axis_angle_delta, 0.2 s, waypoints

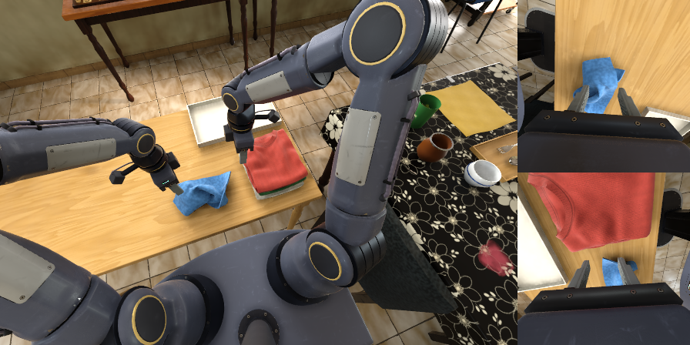R 424 -100 135, -2 8 -100, -100 9 2, 52. L 395 111 121, 0 -8 -100, 98 20 -1, 54. Base. Camera 34 -22 726, 45 -16 -88, -33 -94 0

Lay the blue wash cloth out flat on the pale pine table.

right position: 0.3 2.0 -1.0; rotation: -0.12 0.31 -0.95 2.5; gripper: 4.9
left position: 0.0 1.2 -1.6; rotation: -0.37 0.02 0.93 4.3; gripper: 5.0
base: 0.0 0.0 0.0
